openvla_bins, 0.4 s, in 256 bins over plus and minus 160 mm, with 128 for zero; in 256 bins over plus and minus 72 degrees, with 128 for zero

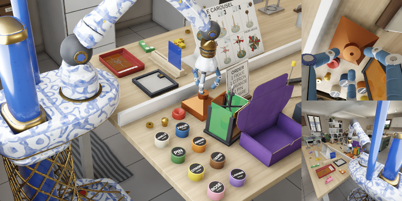R 219 -58 1636, -1 81 59, 63 47 -62, 56, tips 0 -36 146, 32 18 147, -31 18 146. Base. Camera 1043, 2 -80 -60

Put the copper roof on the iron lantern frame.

128 146 141 128 128 128 78 128 133 128 124 126 128 132 126 128 128 128 128
